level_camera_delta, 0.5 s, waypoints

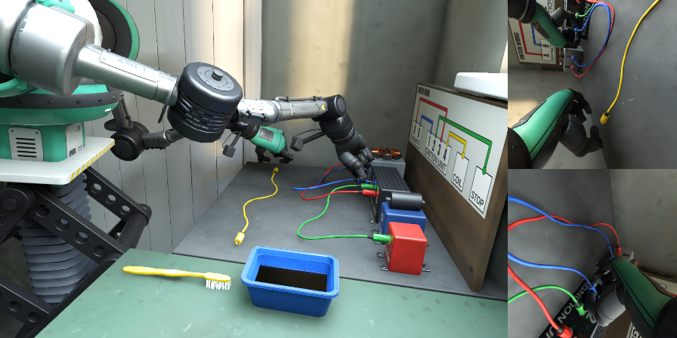R 282 288 763, 56 75 -36, 20 30 93, 2, tips 19 35 106, 19 58 108, 7 46 63, -10 44 56, -22 42 51. L 69 296 955, 18 76 62, -96 1 27, 14, tips 17 -26 106, 17 -67 108, 7 -43 74, -10 -40 66, -22 -39 60. Base. Camera 329, 0 32 95, 100 -1 0

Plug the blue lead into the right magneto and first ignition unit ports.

R500502500500500500503t500497500i500501500m500500500r500500500l501500500 L501500500t500500500i500499500m500500500r500500499l500500500 B500500500
